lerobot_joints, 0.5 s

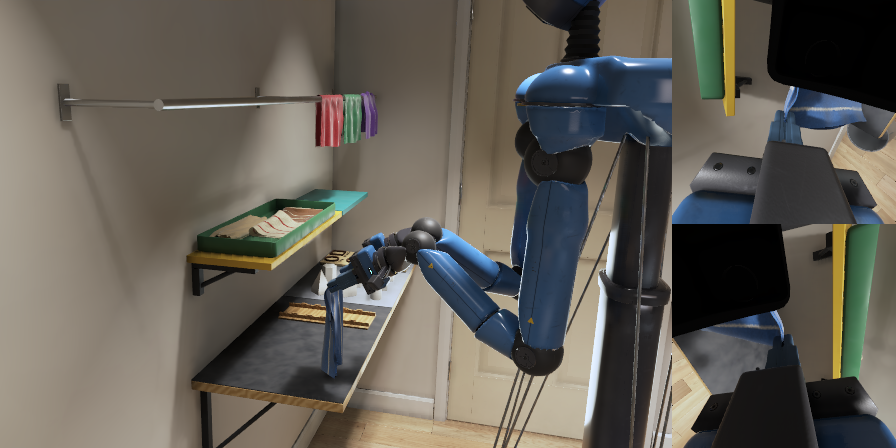R joints -31 -5 129 -25 -69 -64, 523 -57 1025, 87 5 -50, 50 -1 87, 3. L joints -29 -5 129 -22 -67 -67, 525 54 1024, 86 -9 -50, -50 1 -87, 3. Torso joints 688. Base. Camera 204 1343 1468, 23 -95 -22, -97 -24 2
{"right_j1.pos": -30.6, "right_j2.pos": -4.8, "right_j3.pos": 129.1, "right_j4.pos": -25.2, "right_j5.pos": -69.1, "right_j6.pos": -63.9, "right_grip.pos": 3, "left_j1.pos": -29.3, "left_j2.pos": -5.0, "left_j3.pos": 129.1, "left_j4.pos": -21.8, "left_j5.pos": -67.5, "left_j6.pos": -66.8, "left_grip.pos": 3, "t1.pos": 688.5, "forward.pos": 0.0, "left.pos": 0.0, "turn_left.pos": 0.0}

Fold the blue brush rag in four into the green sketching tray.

{"right_j1.pos": -28.4, "right_j2.pos": 0.9, "right_j3.pos": 133.2, "right_j4.pos": -22.6, "right_j5.pos": -76.3, "right_j6.pos": -69.7, "right_grip.pos": 0, "left_j1.pos": -29.4, "left_j2.pos": 1.4, "left_j3.pos": 132.1, "left_j4.pos": -21.2, "left_j5.pos": -75.0, "left_j6.pos": -70.3, "left_grip.pos": 0, "t1.pos": 688.5, "forward.pos": 0.0, "left.pos": -0.1, "turn_left.pos": 0.0}
